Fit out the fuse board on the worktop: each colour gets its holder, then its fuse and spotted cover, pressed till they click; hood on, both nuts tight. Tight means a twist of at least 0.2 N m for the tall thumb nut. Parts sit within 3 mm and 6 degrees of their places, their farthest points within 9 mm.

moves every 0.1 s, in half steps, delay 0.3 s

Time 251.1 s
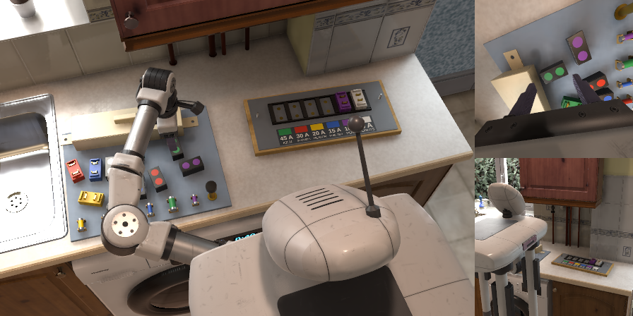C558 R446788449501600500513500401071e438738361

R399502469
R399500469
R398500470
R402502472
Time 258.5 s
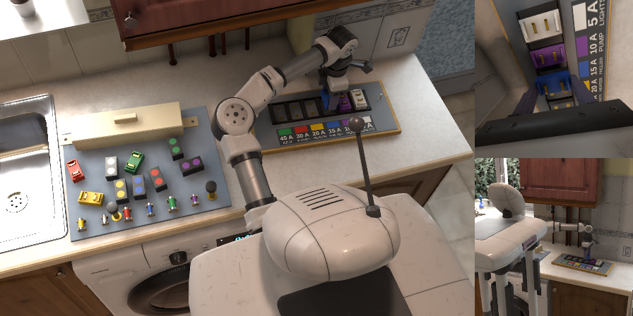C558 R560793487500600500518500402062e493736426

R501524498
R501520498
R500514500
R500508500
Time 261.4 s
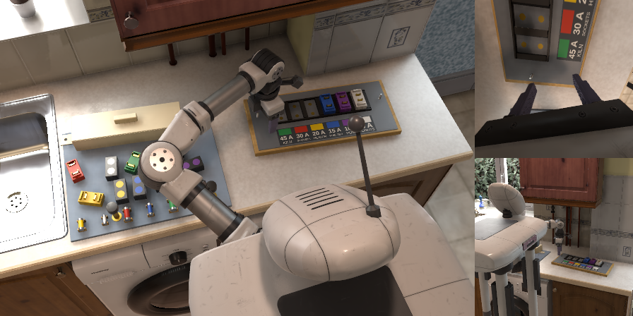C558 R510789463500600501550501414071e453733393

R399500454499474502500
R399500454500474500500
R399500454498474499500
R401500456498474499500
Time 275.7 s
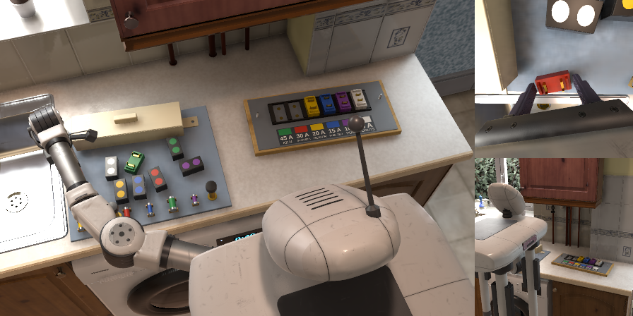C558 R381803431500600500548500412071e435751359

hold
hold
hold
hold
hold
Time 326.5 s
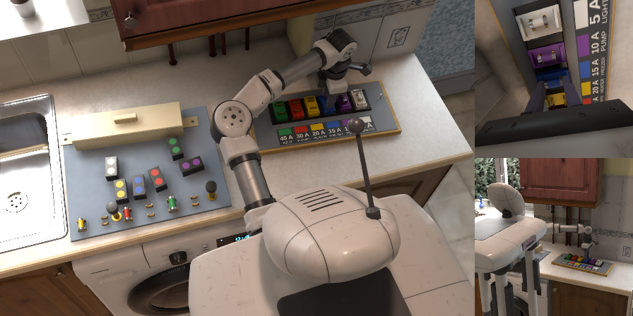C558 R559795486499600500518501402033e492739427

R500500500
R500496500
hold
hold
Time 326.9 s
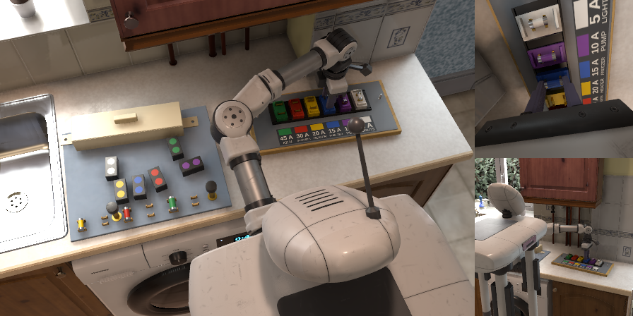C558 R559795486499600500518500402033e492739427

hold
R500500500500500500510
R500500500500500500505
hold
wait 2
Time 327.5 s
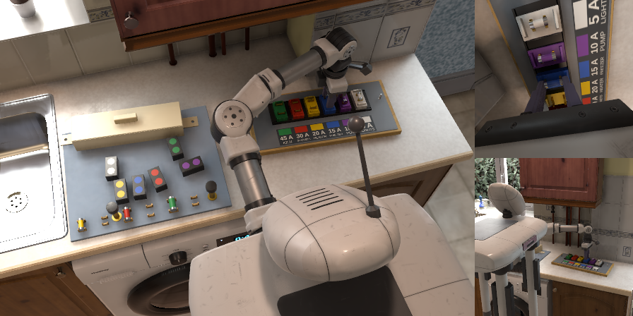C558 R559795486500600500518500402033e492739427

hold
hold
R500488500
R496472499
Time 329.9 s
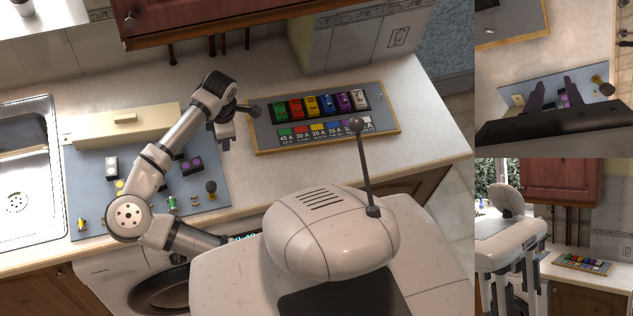C558 R482785442500600500521500402038e439737364

R404500447500498500500
R404500447
R406500448
R405500450
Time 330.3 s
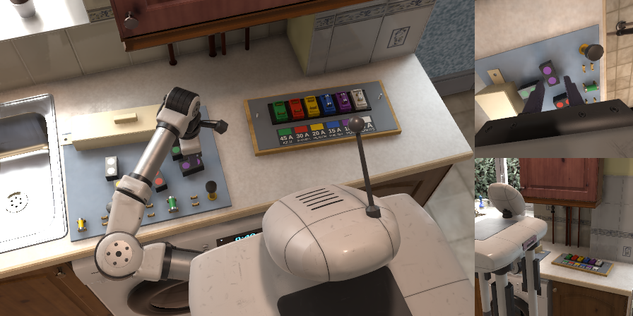C558 R461785431500600500521500402038e436741345

R404502447499498502500e510500444
R404502447e517474449
R406500448e516482453
R406498448500498500500e510500463
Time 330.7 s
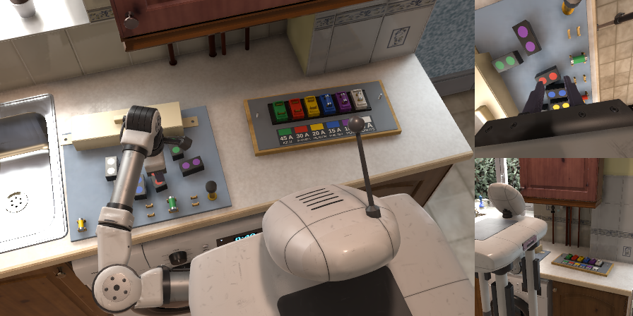C558 R438785417500600500522500403038e437744327

R404500447e507506473
R403502449
R405504450
R409510451
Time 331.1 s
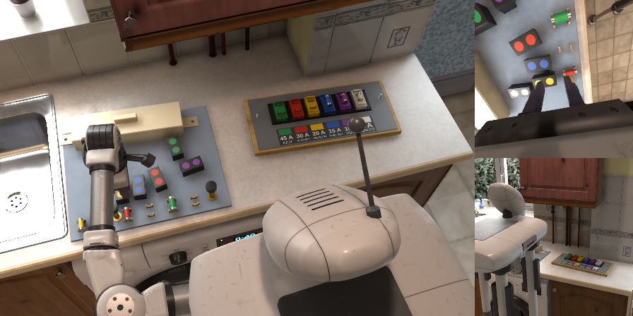C558 R417785405501600500524500403038e440743319

R425522458
R445536469
R468538483
R485534493
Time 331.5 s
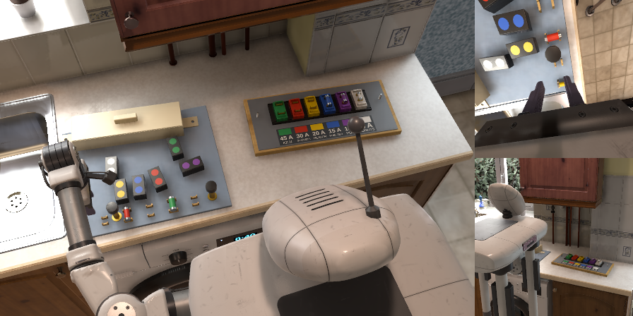C558 R397787394501600500524500403038e440745317

R496520499
hold
hold
R504512499
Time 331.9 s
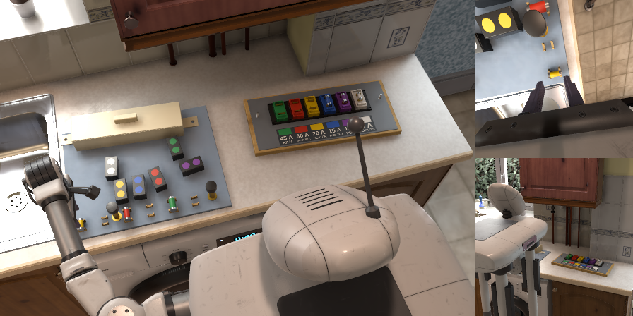C558 R391794391501600500524500403038e439749316

R508524496
R505532497
R502532501501500503500
R500526500
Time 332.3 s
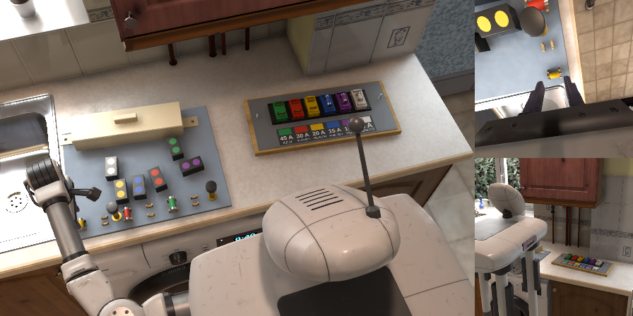C558 R392796390500600500524500403038e440750315

R500516500500500500500
R500508500
hold
hold
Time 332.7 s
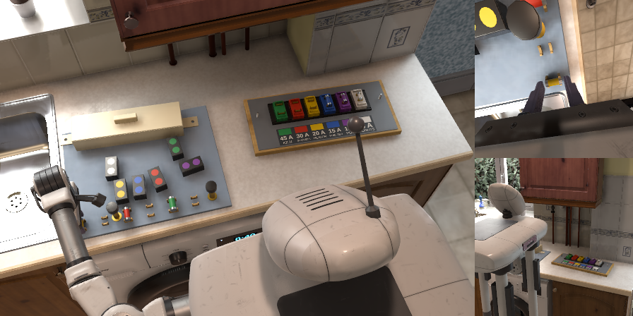C558 R392802390499600500524500403038e440753314

R500500500500500500488
hold
hold
hold
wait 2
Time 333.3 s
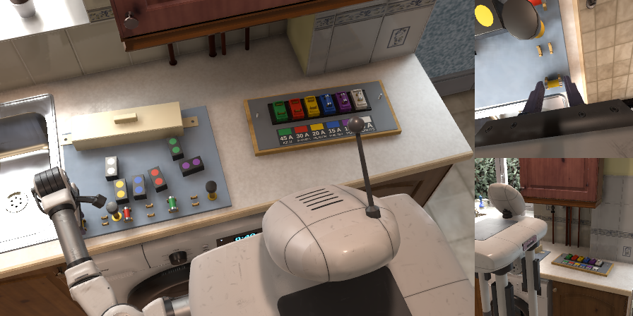C558 R392803390500600500524500403038e440753314

hold
R500500500500500500495
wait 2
R500484500
R502464501
R507442504
R518428510
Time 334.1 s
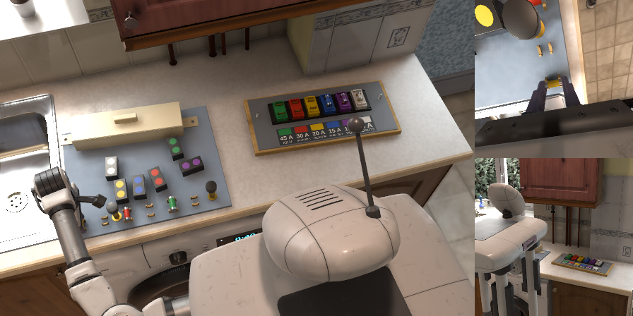C558 R392802390500600500524500403030e440752314

R542430525
R567444539
R583466549
R590486553
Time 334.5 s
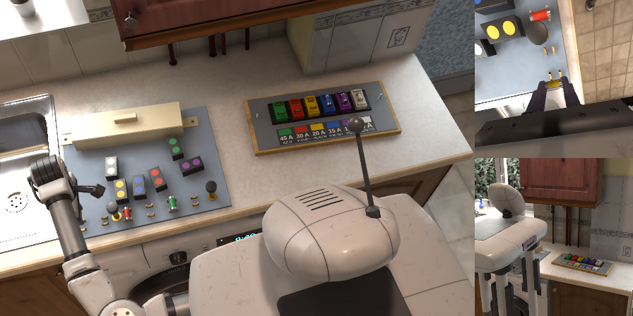C558 R397788393499600500524500403030e440745315

R592498554
R592500554501502498500
R592500554
R592500554
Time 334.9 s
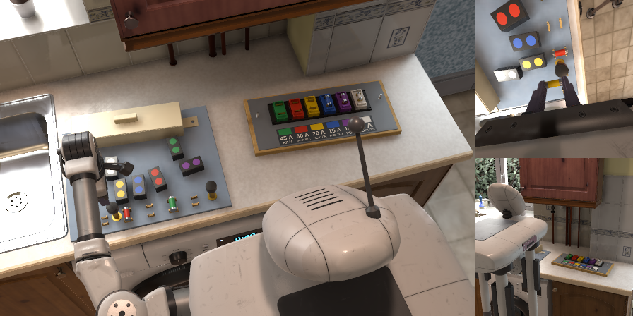C558 R413783403499600500524500403030e440742318

R592500554
R592500554
R594500554501502498500
R592500554
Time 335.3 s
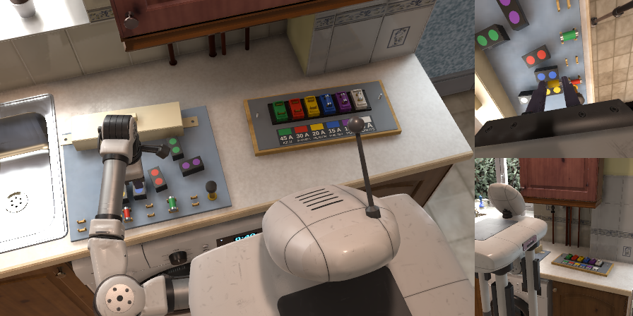C558 R433784415499600500523500403030e439739325

R592500554498502499500
R592500554
R592500554
R592500554
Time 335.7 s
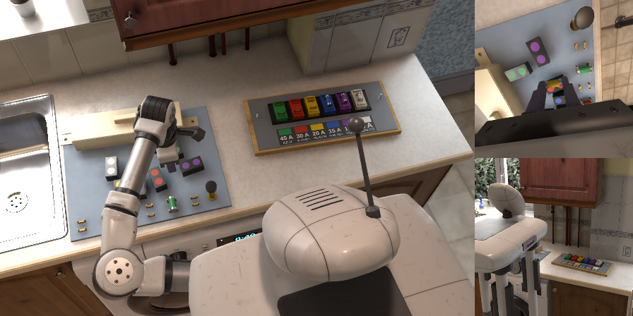C558 R453784427499600500522500403030e438736337

R592500554501502498500
R590500553
R590500553
R592500554
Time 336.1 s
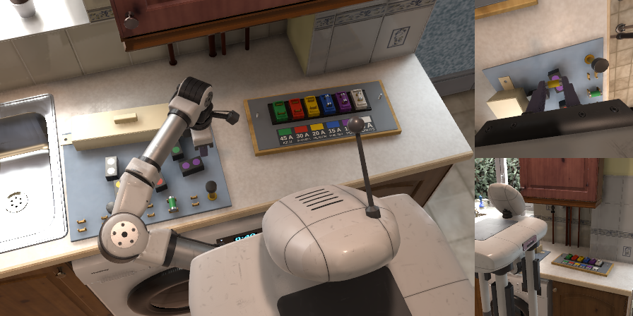C558 R473784439499600499522500402030e439733354

R592500554e530506592
R592500554500502500500e532522595
R592500554e541514592
R591500556
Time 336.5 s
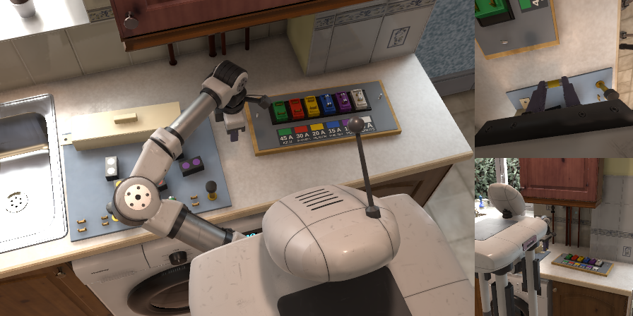C558 R493784451499600500521500402030e444730373

R592500554
R590500553
R590500553
R592500554501502498500
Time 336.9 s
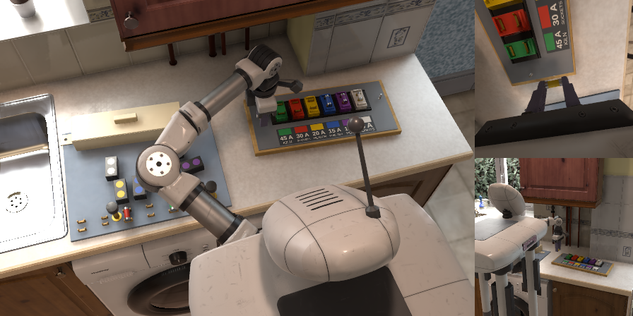C558 R516784465499600499520499402030e457732398

R590502553
R582506550
R570514542502500501500
R553522532
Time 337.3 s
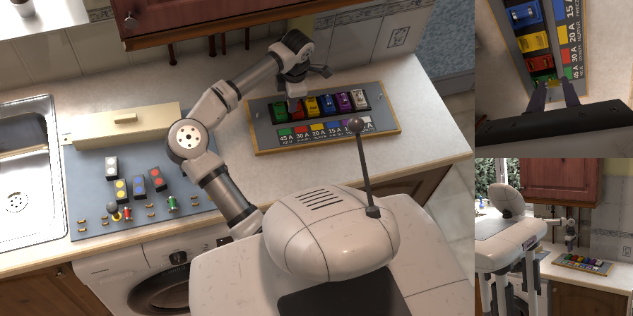C558 R533783475500600499519499402030e468732410

R532524519
R514524509
R506514502
hold
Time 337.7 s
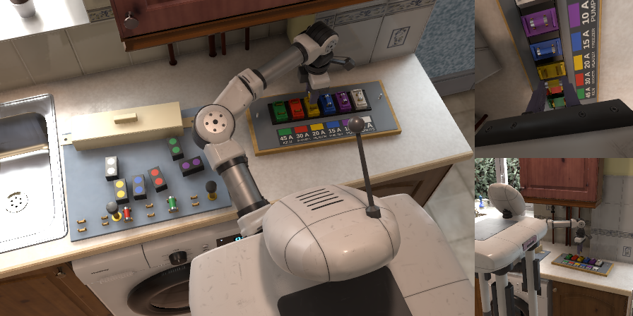C558 R547787484499600500519500402030e482734421

R500500500
hold
R497502501
R497512501500502500500
R498522499
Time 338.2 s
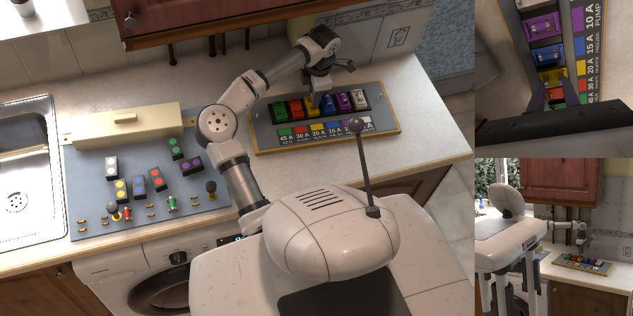C558 R548790484500600500519500402030e483736422

R498524499500502500500
R500518500
R500510500
R498510499
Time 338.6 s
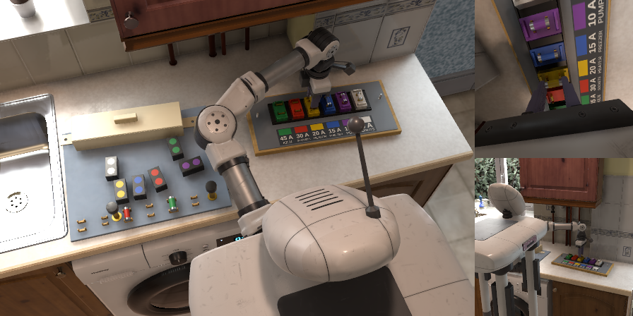C558 R548793484500600500518500402030e483737422

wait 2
R498514499
R498520499
R498524499
R498528499
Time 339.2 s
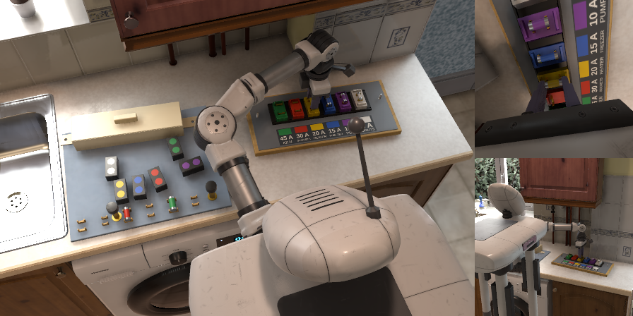C558 R548794484500600501518501402030e483738422

R498526499
R498528499
hold
R498526499
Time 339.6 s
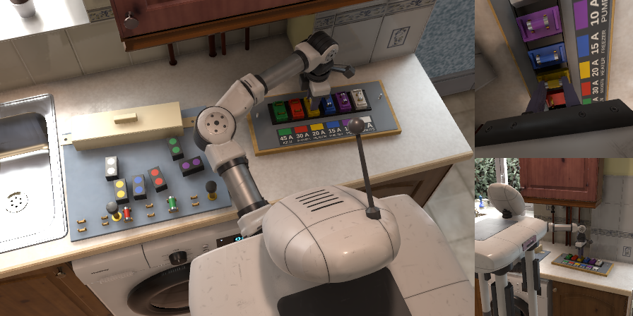C558 R548795484500600501518501402030e482738422

R498514499
R498502499
R498498499
hold
hold
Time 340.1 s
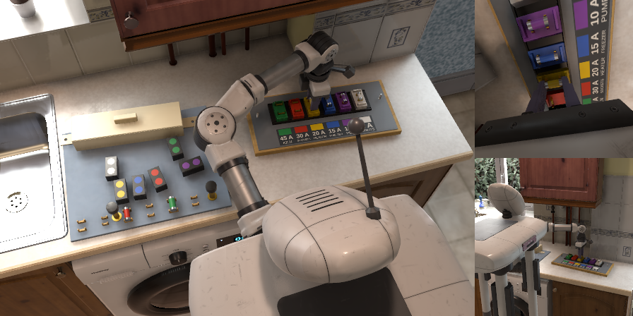C558 R548795484500600501518501402030e483738422

R500500500499500502510
R500500500499500502504
hold
hold
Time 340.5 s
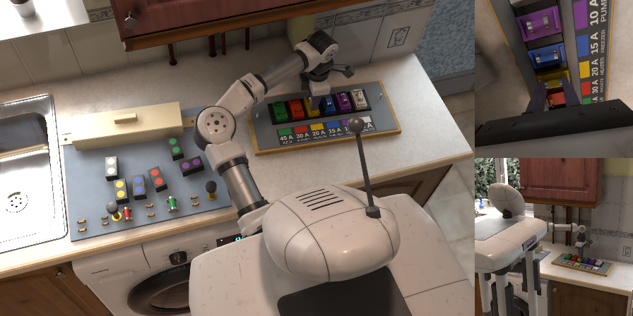C558 R548795484500600500518500402030e482738422

hold
R500500500
hold
hold
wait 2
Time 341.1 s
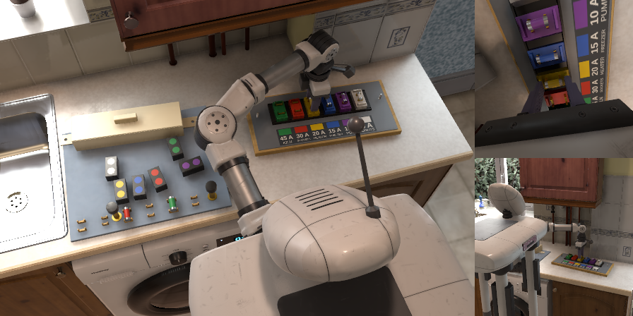C558 R548795484499600500518500402040e483738422

R500494500
R500480500
R493464496
R476456484
R455458470500498500510
